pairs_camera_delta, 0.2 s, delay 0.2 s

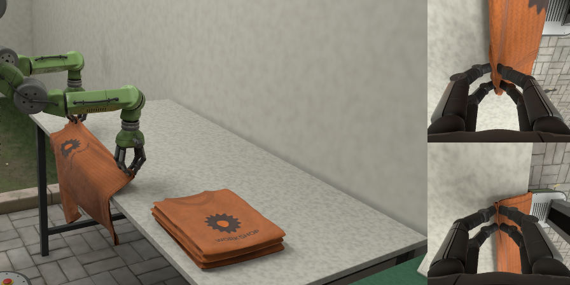R -289 94 1751, -8 94 33, -85 11 -51, 0, tips 19 -11 146, 18 6 147, -18 8 147, -18 -8 147. L -600 -99 2211, -8 94 34, -86 11 -51, 1, tips 18 1 146, 18 -16 146, -18 -10 148, -18 6 148. Base. Camera 775, 8 -94 -34

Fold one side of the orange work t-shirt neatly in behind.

R: position x=+0 y=+0 z=+0 grip=-1 thumb thumb_x=+0 thumb_y=+25 thumb_z=-14 index index_x=+0 index_y=-37 index_z=-26 middle middle_x=+0 middle_y=-37 middle_z=-25 ring ring_x=+0 ring_y=+38 ring_z=-25 | L: position x=+0 y=+0 z=+0 rotation rx=+0.0 ry=-0.1 rz=-0.1 grip=-1 thumb thumb_x=+1 thumb_y=-25 thumb_z=-17 index index_x=+0 index_y=+37 index_z=-21 middle middle_x=+0 middle_y=+39 middle_z=-27 ring ring_x=+0 ring_y=-39 ring_z=-27 | base forward=+94 left=-1 turn_left=+0.0
